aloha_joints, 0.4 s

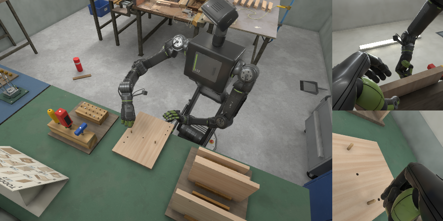R joints 39 40 -33 96 64 -63 -24, 552 -187 887, 20 4 -98, 61 78 16, 0, tips 21 44 80, 17 46 124, 6 43 75, -10 40 66, -22 39 60. L joints 22 5 -104 62 -111 -94 128, 332 -102 794, 92 -40 4, 7 6 -100, 42, tips 15 -18 124, 20 -76 125, 4 -76 125, -12 -76 122, -27 -78 109. Torso joints 407. Base. Camera 951 303 1778, -54 -35 -77, -60 80 6
[0.388, 0.079, -1.818, 1.078, -1.937, -1.645, 2.226, 0.44, 0.015, -0.018, 0.124, 0.020, -0.076, 0.125, 0.004, -0.076, 0.125, -0.012, -0.076, 0.122, -0.027, -0.078, 0.109, 0.685, 0.704, -0.584, 1.683, 1.118, -1.096, -0.418, 0.00, 0.021, 0.044, 0.080, 0.017, 0.046, 0.124, 0.006, 0.043, 0.075, -0.010, 0.040, 0.066, -0.022, 0.039, 0.060, 0.407, 0.000, 0.000, 0.000]

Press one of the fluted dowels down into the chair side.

[0.388, 0.079, -1.818, 1.078, -1.937, -1.645, 2.227, 0.44, 0.015, -0.018, 0.124, 0.021, -0.076, 0.125, 0.004, -0.075, 0.125, -0.012, -0.077, 0.121, -0.027, -0.078, 0.109, 0.547, 0.705, -0.466, 1.639, 1.258, -0.938, -0.410, 0.00, 0.021, 0.044, 0.080, 0.017, 0.047, 0.125, 0.006, 0.043, 0.074, -0.010, 0.040, 0.066, -0.022, 0.039, 0.060, 0.407, 0.000, 0.000, 0.000]
